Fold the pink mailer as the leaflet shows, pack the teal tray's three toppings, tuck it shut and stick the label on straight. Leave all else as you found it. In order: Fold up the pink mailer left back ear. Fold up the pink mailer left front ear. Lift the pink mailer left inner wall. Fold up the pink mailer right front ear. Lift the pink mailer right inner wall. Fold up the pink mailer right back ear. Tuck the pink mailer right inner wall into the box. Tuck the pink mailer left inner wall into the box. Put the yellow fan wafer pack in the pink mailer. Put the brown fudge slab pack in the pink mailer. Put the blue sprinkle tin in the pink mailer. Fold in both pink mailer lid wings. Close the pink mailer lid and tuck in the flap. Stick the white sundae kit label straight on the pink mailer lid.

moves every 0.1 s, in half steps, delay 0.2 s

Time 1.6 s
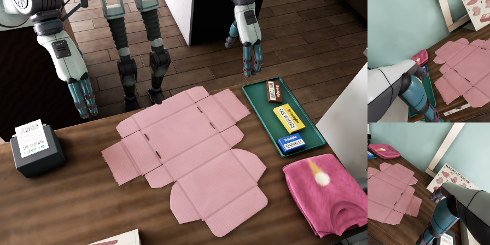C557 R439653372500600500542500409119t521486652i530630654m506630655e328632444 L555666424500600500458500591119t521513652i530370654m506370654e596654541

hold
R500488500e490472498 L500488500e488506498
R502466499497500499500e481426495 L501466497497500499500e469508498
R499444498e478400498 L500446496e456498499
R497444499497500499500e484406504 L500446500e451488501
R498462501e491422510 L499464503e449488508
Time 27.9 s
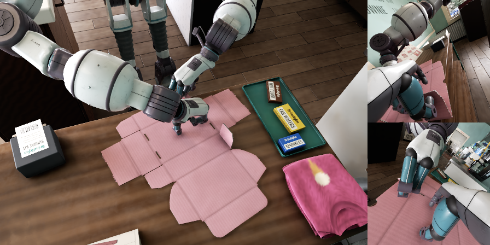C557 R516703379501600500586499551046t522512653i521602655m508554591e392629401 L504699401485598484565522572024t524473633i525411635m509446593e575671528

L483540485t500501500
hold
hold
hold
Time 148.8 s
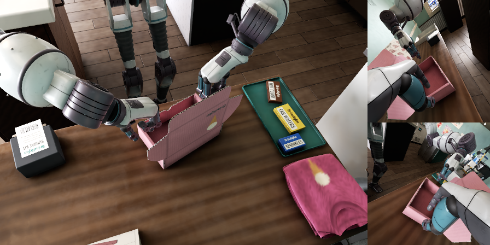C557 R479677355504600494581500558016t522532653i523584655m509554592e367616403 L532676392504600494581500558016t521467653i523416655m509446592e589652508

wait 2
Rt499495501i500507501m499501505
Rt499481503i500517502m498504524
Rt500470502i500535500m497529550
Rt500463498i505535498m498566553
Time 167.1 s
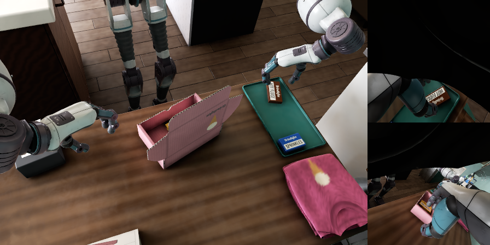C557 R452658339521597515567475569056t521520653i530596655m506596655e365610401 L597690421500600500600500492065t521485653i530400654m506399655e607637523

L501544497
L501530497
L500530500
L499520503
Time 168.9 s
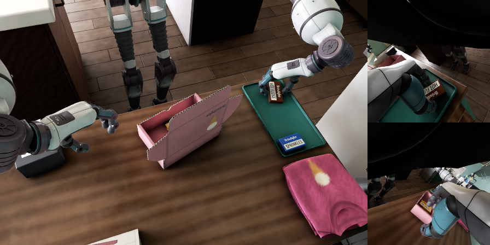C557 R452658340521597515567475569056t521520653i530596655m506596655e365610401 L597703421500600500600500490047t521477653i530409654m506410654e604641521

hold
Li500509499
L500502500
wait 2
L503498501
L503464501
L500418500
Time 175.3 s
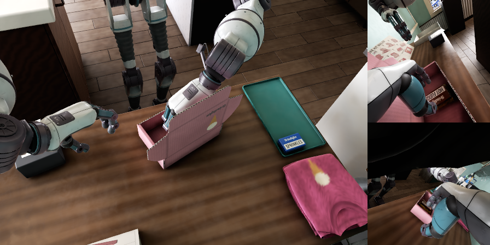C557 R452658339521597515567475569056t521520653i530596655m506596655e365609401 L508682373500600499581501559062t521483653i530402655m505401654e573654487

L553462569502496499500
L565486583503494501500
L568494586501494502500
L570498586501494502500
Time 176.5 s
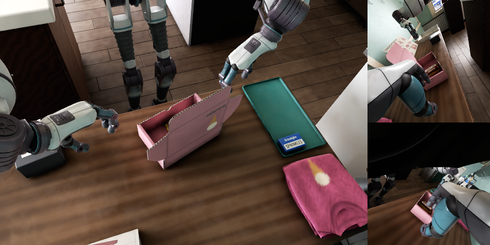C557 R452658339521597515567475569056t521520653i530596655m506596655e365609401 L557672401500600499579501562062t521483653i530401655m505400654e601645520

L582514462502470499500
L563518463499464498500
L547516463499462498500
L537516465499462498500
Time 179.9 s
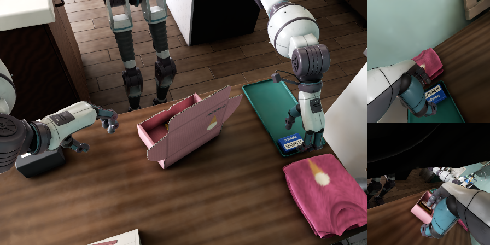C557 R452658340521597515567475569056t521520653i530596655m506596655e365610401 L601697365500600501466499594062t521483653i530401655m505400654e586653503

L501530502
L501520502
hold
hold
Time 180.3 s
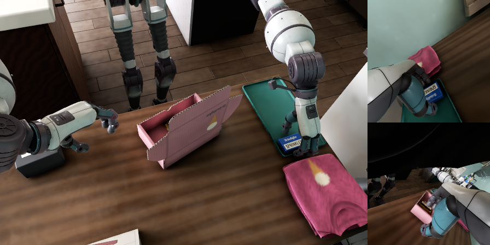C557 R451658340521597515567475569056t521520653i530596655m506596655e365609401 L601701364500600499466501594062t521483653i530401655m505401653e584654503

Lm501499502
Lt501496501i500502500m501500502
Lt501493500i500505500m500504501
L499510503t500490500i500509500m500507501
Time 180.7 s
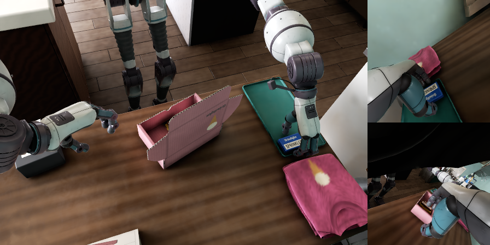C557 R451658340521597515567475569056t521520653i530596655m506596655e365610401 L601701364501600499465502594061t521483653i530401655m506401654e584654503

Lt500490500i500510500m500510501
Lt500497500i500501500m500511501
Lt500500499i499502499m500498500
Lt501495499i499505499
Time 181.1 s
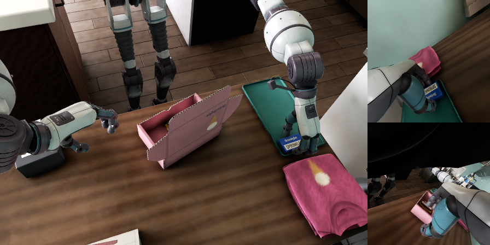C557 R451658340521597515567475569056t521520653i530596655m506596655e365610401 L601701364501600499466501594046t521475654i530408655m506409654e584655503

Lt501489498i500509499m500496500
Lm500499501
Lt500490498i500511498m500501500
hold
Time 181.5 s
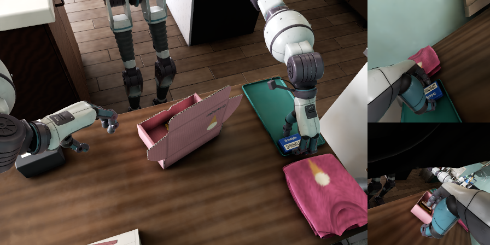C557 R451658340521597515567475569056t521520653i530596655m506596655e365610401 L601701364500600499465501594045t522473653i530407655m506407653e584655503

L501508502
L501506502t501490499i500510499
hold
L501498502
L501462502
L499420503
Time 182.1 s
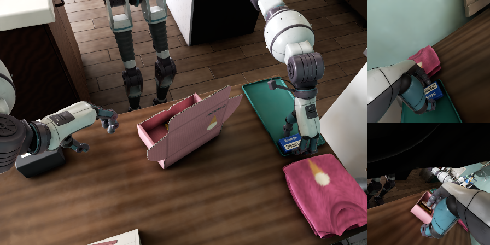C557 R452658340521597515567475569056t521520653i530596655m506596655e365610401 L601701364500600499465501594045t521473653i530408655m506407653e584654503

L495392504500504500500
L488398512500512500500
L479422522503524501500e535472511
L474446530503532501500
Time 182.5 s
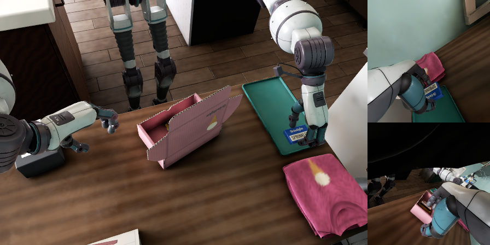C557 R452658339521597515567475569056t521520653i530596655m506596655e365609401 L600682365501600499469501595045t521473653i530408655m506407654e589650503

L471468534501536502500
L469480535501538502500
L469490535501538502500
L468494533501536502500
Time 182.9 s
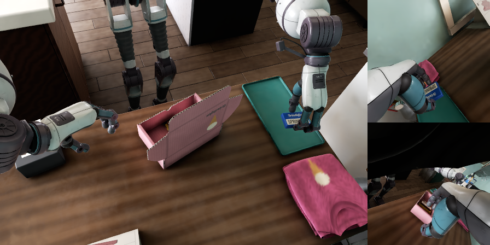C557 R452658339521597515567475569056t521520653i530596655m506596655e365610401 L594674372501600500494500600045t521473653i530408655m506407654e595647508

L468498533501536502500
L468498533501538502500
L469500535501538502500
L469500535503536501500
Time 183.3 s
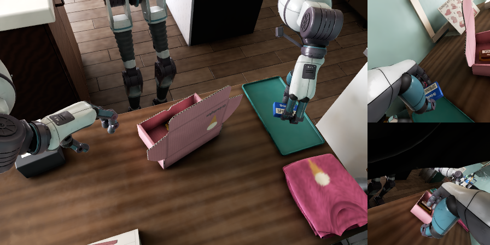C557 R452658339521597515567475569056t521520653i530596655m506596655e365610401 L587673379501600499521501598045t521473653i530408655m506407654e598645514

L467498535503536501500
L469498535501538502500
L468498533501538502500
L466500534501538502500
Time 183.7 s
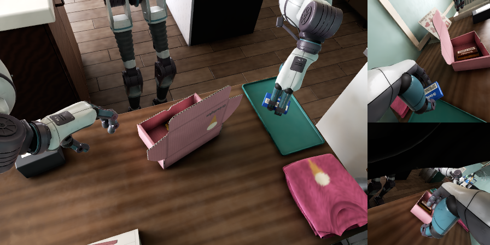C557 R452658339521597515567475569056t521520653i530596655m506596655e365610401 L580672386501600499546500589045t521473653i530408655m506407654e601644517

L463498535501536502500
L457498537503536501500
L443498539503536501500t503490498i499510498m500501500
L426498540501532502500
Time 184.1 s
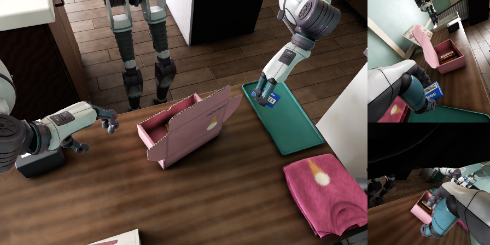C557 R452658339521597515567475569056t521520653i530596655m506596655e365610401 L572672394501600499568500573045t521473653i530408655m506407654e602644519

L411500535501520502500
L400498531
L396498526503500501500
L395500518503496501500
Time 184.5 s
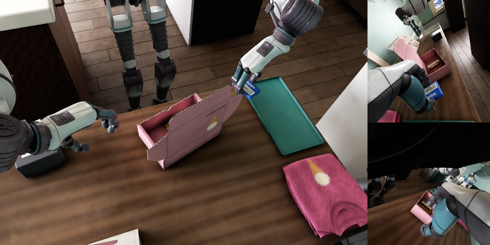C557 R452658339521597515567475569056t521520653i530596655m506596655e365610401 L554671401500600499578500562045t522474653i530409655m506407654e600647520

L396502500501496502500
L401506481
L412508454
L421512435500504500500
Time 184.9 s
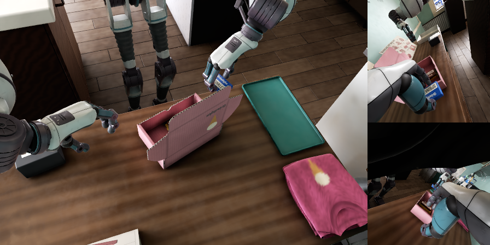C557 R452658340521597515567475569056t521520653i530596655m506596655e365610401 L532672402500600500577500564045t522474653i530409655m506407654e593652515

L427512424500506500500
L432512420498506501500
L434512419498508501500t500489498
L439512426
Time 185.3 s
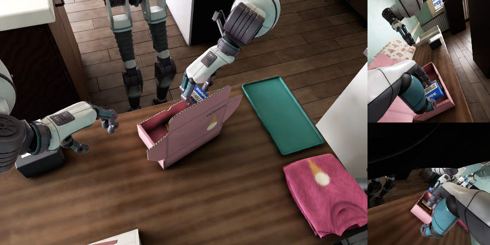C557 R452658339521597515567475569056t521520653i530596655m506596655e365610401 L516674386500600501579500561045t522474653i530409655m506407654e582653497

L463506453498504501500
L487502484
hold
hold
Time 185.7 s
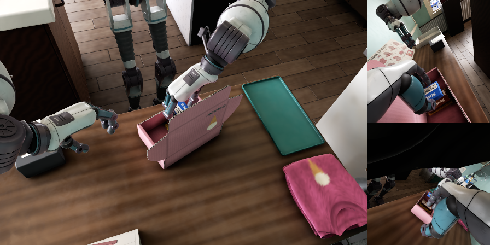C557 R451658339521597515567475569056t521520653i530596655m506596655e365610401 L507676376500600501581500558045t521474653i530409655m506407654e574652486

hold
hold
L498534486
L496566476
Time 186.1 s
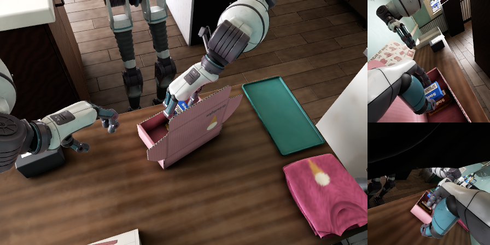C557 R452658340521597515567475569056t521520653i530596655m506596655e365610401 L508676376499600500581500558045t521474653i530409655m506407654e574653487

L495576483
L498560490
L499544498
L501532502
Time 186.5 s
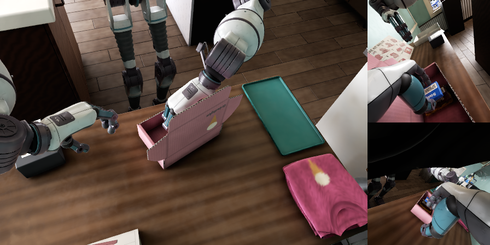C557 R452658339521597515567475569056t521520653i530596655m506596655e365610401 L507690372499600501581500558045t521474653i530409655m506407654e570656487

L499518503
L500506500t503490498
L499500498499500498500
hold
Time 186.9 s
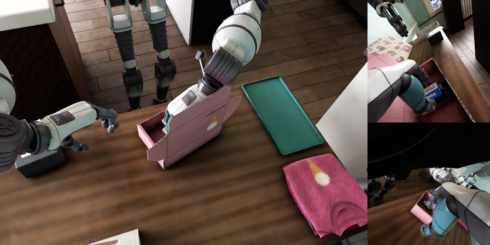C557 R452658339521597515567475569056t521520653i530596655m506596655e365610401 L507694373499600500581500558045t521474653i530409655m506407654e569657488

L500500500
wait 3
L503500501
hold
hold
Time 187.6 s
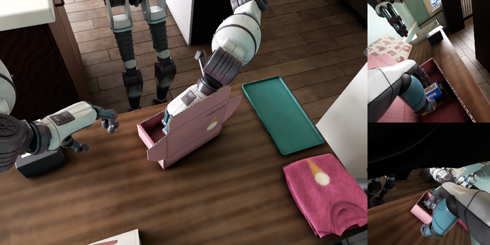C557 R452658339521597515567475569056t521520653i530596655m506596655e365610401 L507694373500600500581500558045t522474653i530409655m506407654e570657488

hold
R527492493496486495500 Lt500495499i500505499
R555484486491470489500 L500498500t500499500i500501500
R571480483490464487500e585488465 L502498499t500501500i500499500m500499500
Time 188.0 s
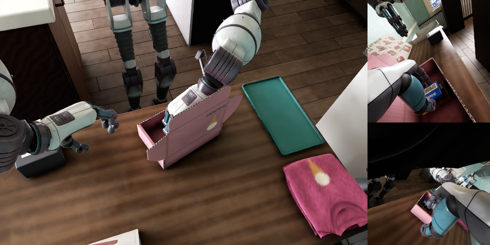C557 R452658339521597515567475570056t521520653i530596655m506596655e367610400 L507694373500600500581500558046t522474653i530409655m506407654e570657488

R570482482489466489500 L504498498i500499500
R568480482489466489500 L500496500t500501500i500499500m500498500
R567484483489466489500 L498490501i500499500m500498500
R567482483488466488500 L498454501t500505500i500495500m500495500
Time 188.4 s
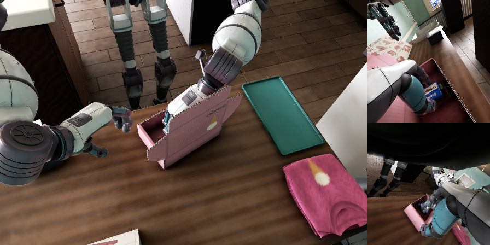C557 R467654335527595514544475586056t521520653i530596655m506596655e386607393 L508694373500600500581500558048t522475653i530407655m506406654e570657488

R562482483489468489500 L504414505t500506500
R541486489493480494500 L520408526500498500500
R516496498496492500500 L536430550501496502500m500500501
L551460570501494502500
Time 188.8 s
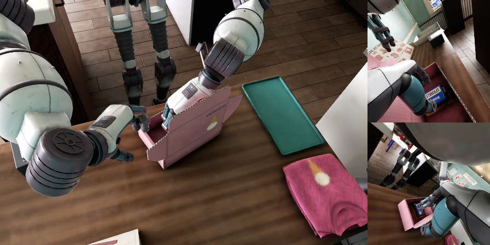C557 R480650332533593514520478596056t521520653i530596655m506596655e404603389 L508681373500600499581500559058t521480653i530403655m506402654e574653487

L558482582502494499500
L565496588502494499500
L568496586501494502500
L576490579499496507500
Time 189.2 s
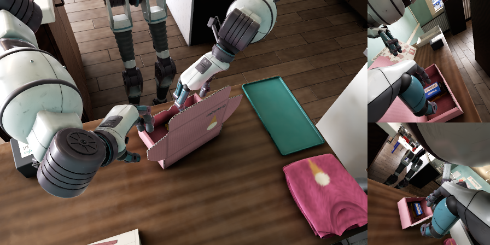C557 R480650332532594514519480596056t521520653i530596655m506596655e403603389 L519674389501600499578500562059t521481653i530402655m506402655e585653503

L581482570494498511500
L589468552488502518500
L592458533484508524500
L589454511481514523500
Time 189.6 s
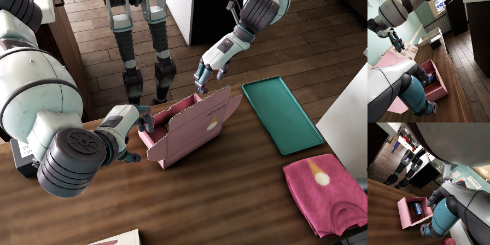C557 R481650332532594514519480596056t521520653i530596655m506596655e403604389 L535670405495600495577507564059t521482653i530402655m506402655e597651524

L576458495480520519500
L554464480482526514500
L533470469484530504500
L514476462486534497500
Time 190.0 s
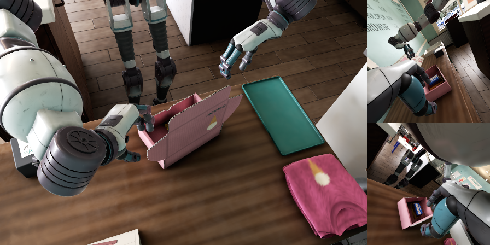C557 R481650332532594513519480596056t521520653i530596655m506596655e403604389 L552660406478596482581528552059t521482653i530402655m506402655e600649530

L506478458486534493500
L500482459488534492500
L496484458489534489500
L495486457489532489500
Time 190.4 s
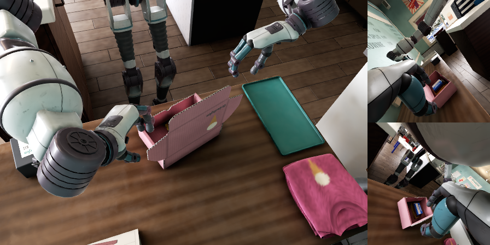C557 R481650332532594514519480596056t521520653i530596655m506596655e403603389 L555655398475594477591531527059t521482653i530402655m506402655e599646516

L493486457488532488500
L494486459488534488500
L495486461489532489500
L496490476492518492500
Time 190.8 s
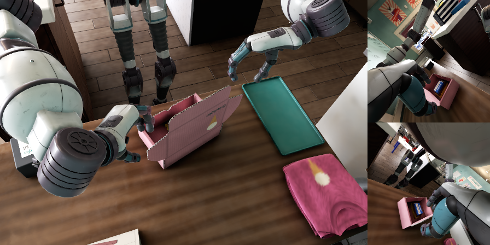C557 R481650332532594514519480596056t521520653i530596655m506596655e403603389 L554652389476594475597525500059t521482653i530402655m506402655e596640500

L499496492498506496500
hold
hold
hold
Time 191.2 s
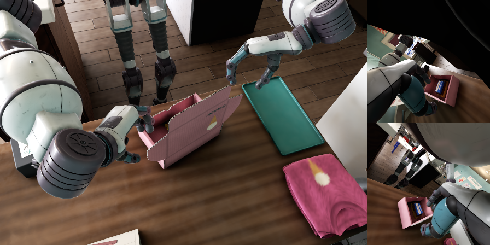C557 R481650332532594514519480596056t521520653i530596655m506596655e403604389 L553650384477594474597521488059t521482653i530402655m506402655e595638495

hold
L497502499
hold
hold
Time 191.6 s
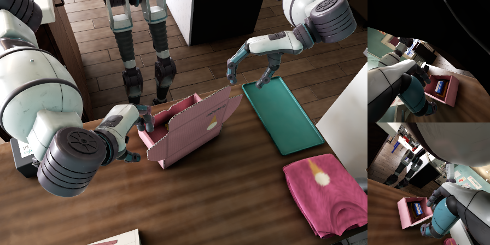C557 R481650332532594514519480596056t521520653i530596655m506596655e403604389 L553650384477594474597521488059t521482653i530402655m506402655e595638495

hold
R518524516 L482524484t500498500i500502500m500501500
R536550530 L462550466t500494500i500504500m500502500
R544564538e501536508 L450564458500500500500t500498500i500501500m500501500
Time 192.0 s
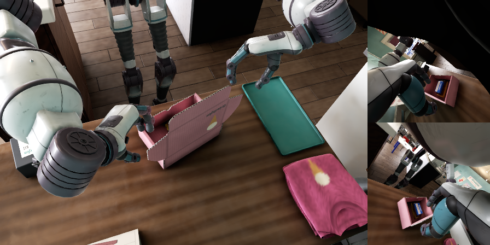C557 R482651333532594513519480596056t521520653i530596655m506596655e403604389 L552651383477594474597520488058t521481653i530403655m506402655e594638494

R541552531501502497500e497528508 L455552460498498501500t500501500m500501500
R524528522504512500500e489520509 L470528476501488502500
R510506513507524501500 L486508493504476505500
R501492508510528502500 L494494502505470507500
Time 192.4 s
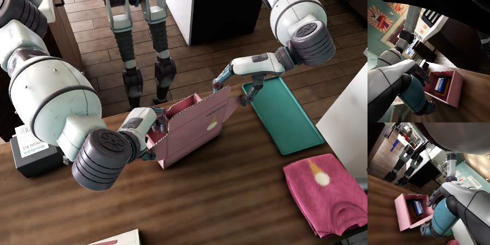C557 R490663340532594514522478595056t521520653i530596655m506596655e403611391 L543663375477594474597522491056t521480653i530404655m506404655e587643489

R499496509510528502500 L493496505506470508500
R499500507510530504500 L493500505506470510500
R495498509512532504500t500501500 L492498506506468510500
R494496511512534504500 L490498506506468510500
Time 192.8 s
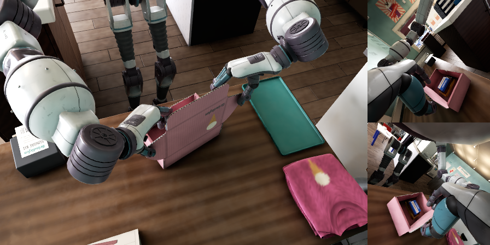C557 R491662342532594513542474587056t521519653i530596655m506596655e396614393 L541662376477594474595527514056t521480653i530404655m506404655e587647496

R493496514512534502500 L489496509506468510500
R497496514512532502500e446510516 L486496508506468510500
R500498515512532502500t502502500e450506516 L484498504506468510500t502499501
R502498514510532502500m499500499 L486498502506468510500t503498501
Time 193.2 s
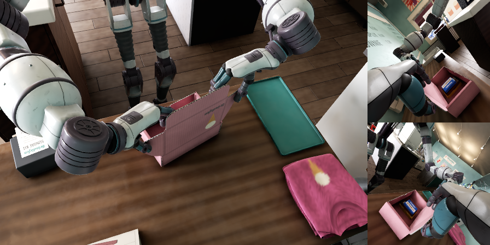C557 R490661344532594514563469571057t520518653i530596655m506596655e385617397 L539661378477594474587532537058t519482653i530404655m506404655e588652503

R502498516510530502500t503503500 L486498502506470508500m499499500
R505500517510528502500t503504500 L481502501506472508500t504496500
R510500518509524501500t503504500 L480500498505476507500t504496500
R511500517509522501500 L479502496505478507500m499498500
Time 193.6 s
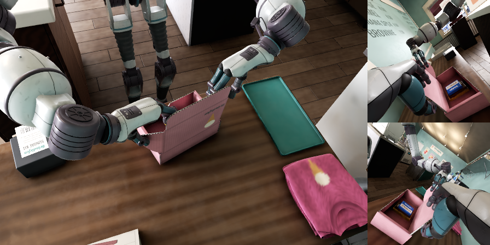C557 R490661347531594513578467554057t520518653i530596655m506595654e376618400 L536661378477594474575534557057t520482654i530404655m506405654e587655508

R511500517507522501500t503505500m500501501 L478502494505478507500m499497500
R519502525507518501500 L471502488504482505500t503497499
R525502529504512500500t502505500 L463502485503488503500
R519502520 L473502487
